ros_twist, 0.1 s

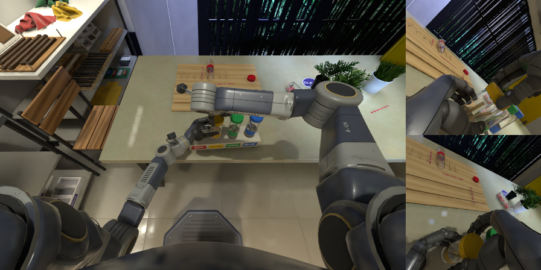R 497 -55 181, 1 0 -100, 82 -58 1, 43, tips 12 15 124, 25 70 125, 7 75 126, -10 41 57, -21 40 52. L 495 -53 121, 6 -100 0, -100 -6 -4, 41, tips 15 -18 124, 21 -73 125, 4 -74 126, -13 -74 121, -27 -69 109. Base. Head 0 57. Camera 103 0 670, 54 0 -84, 0 -100 0

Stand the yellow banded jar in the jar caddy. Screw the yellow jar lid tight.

right_twist: {linear: {x: -0.002, y: -0.003, z: 0.004}, angular: {x: -0.01, y: -0.01, z: -0.32}}
right_gripper: {position: 0.028}
right_thumb: {thumb_x: 0.000, thumb_y: 0.000, thumb_z: 0.000}
right_index: {index_x: 0.000, index_y: 0.000, index_z: 0.000}
right_middle: {middle_x: 0.000, middle_y: 0.000, middle_z: 0.000}
right_ring: {ring_x: 0.000, ring_y: 0.000, ring_z: 0.000}
right_little: {little_x: 0.000, little_y: 0.000, little_z: 0.000}
left_twist: {linear: {x: 0.000, y: 0.000, z: 0.000}, angular: {x: 0.00, y: 0.00, z: 0.00}}
left_gripper: {position: 0.026}
left_thumb: {thumb_x: 0.000, thumb_y: 0.000, thumb_z: 0.000}
left_index: {index_x: 0.000, index_y: 0.000, index_z: 0.000}
left_middle: {middle_x: 0.000, middle_y: 0.000, middle_z: 0.000}
left_ring: {ring_x: 0.000, ring_y: 0.000, ring_z: 0.000}
left_little: {little_x: 0.000, little_y: 0.000, little_z: 0.000}
cmd_vel: {linear: {x: 0.000, y: 0.000}, angular: {z: 0.00}}
head: {pan: 0.00, tilt: 0.00}
